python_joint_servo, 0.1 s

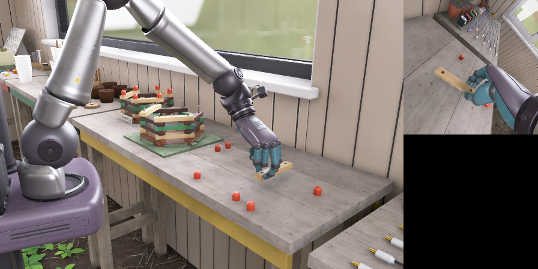R joints 0 25 3 103 -50 51 105, 536 -87 43, 0 0 -100, 34 -94 0, 15, tips 15 34 125, 22 65 125, 4 64 125, -10 40 66, -22 39 60. Torso joints 516. Base. Camera 91 -819 422, 34 88 -32, 93 -36 -1
arm.servo_j([0.009, 0.439, 0.053, 1.804, -0.868, 0.889, 1.831])
arm.gripper.move(0.015)
arm.move_thumb(0.015, 0.034, 0.125)
arm.move_index(0.022, 0.065, 0.125)
arm.move_middle(0.004, 0.064, 0.125)
arm.move_ring(-0.010, 0.040, 0.066)
arm.move_little(-0.022, 0.039, 0.060)
torso.move(0.516)
base.move(0.000, 0.000, 0.000)

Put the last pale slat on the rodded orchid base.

arm.servo_j([-0.002, 0.348, 0.104, 1.837, -0.855, 0.861, 1.698])
arm.gripper.move(0.000)
arm.move_thumb(0.016, 0.048, 0.121)
arm.move_index(0.022, 0.058, 0.124)
arm.move_middle(0.004, 0.057, 0.122)
arm.move_little(-0.021, 0.039, 0.060)
